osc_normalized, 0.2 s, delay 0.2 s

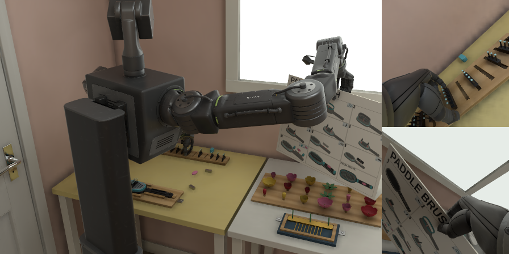R 558 -402 1282, 0 0 -100, 100 0 0, 0, tips 12 30 105, 16 42 105, 4 41 103, -11 38 102, -23 41 92. L 609 330 828, 0 0 -100, -95 -32 0, 38, tips 13 -4 104, 12 -74 105, 5 -36 62, -9 -34 56, -18 -33 50. Base. Camera -708 -958 1758, 66 64 -40, 68 -73 -4

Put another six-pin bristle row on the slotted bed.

[0.000, 0.000, 0.000, 0.000, 0.000, 0.000, 1.00, 0.000, 0.000, 0.000, 0.000, 0.000, 0.000, 0.000, 0.000, 0.000, 0.000, 0.000, 0.000, 0.000, 0.000, 0.000, 0.000, 0.000, 0.000, 0.000, 0.000, 0.000, 0.39, 0.000, -0.056, 0.000, 0.000, 0.056, 0.000, 0.000, 0.000, 0.000, 0.000, 0.000, 0.000, 0.000, 0.000, 0.000, 0.000, 0.000, 0.000]
